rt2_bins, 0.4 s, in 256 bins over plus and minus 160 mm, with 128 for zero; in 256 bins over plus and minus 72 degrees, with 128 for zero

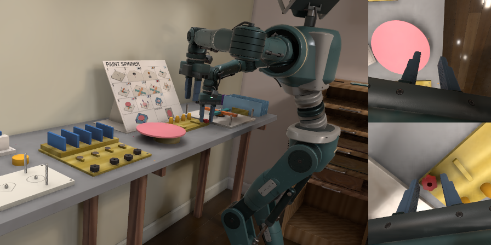R 381 85 28, 0 0 -100, 51 86 0, 38. L 284 379 178, 0 -1 -100, -97 26 0, 32. Base. Camera -350 1370 389, 53 -81 -25, -81 -57 10

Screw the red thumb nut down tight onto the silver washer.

0 128 128 128 128 128 128 218 128 128 128 128 128 128 181 128 128 128
